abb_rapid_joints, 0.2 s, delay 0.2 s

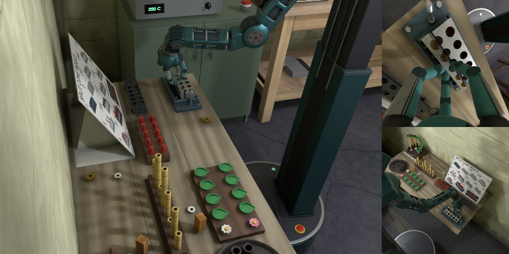R joints 7 22 69 -35 -75 -131, 482 -126 886, -20 -7 -98, -56 83 6, 2, tips 0 -7 152, 13 7 154, -5 3 152. Torso joints 811. Base. Camera 672 1166 1741, -16 -75 -64, -99 16 6
MoveAbsJ [7.1,21.7,69.1,-35.0,-74.9,-131.4], vmax, fine, tool0;
g_MoveTo 2.2;
Set_thumb [0.0,-7.5,151.6];
Set_index [12.8,7.4,153.6];
Set_middle [-5.1,3.0,152.1];
Set_torso [811.4];
Set_base [0.0,0.0,0.0];

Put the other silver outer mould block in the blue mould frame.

MoveAbsJ [6.9,21.7,67.1,-35.1,-73.6,-130.2], vmax, fine, tool0;
g_MoveTo 5.1;
Set_thumb [0.0,6.1,143.8];
Set_index [-9.0,-5.5,139.6];
Set_middle [13.8,-8.0,138.2];
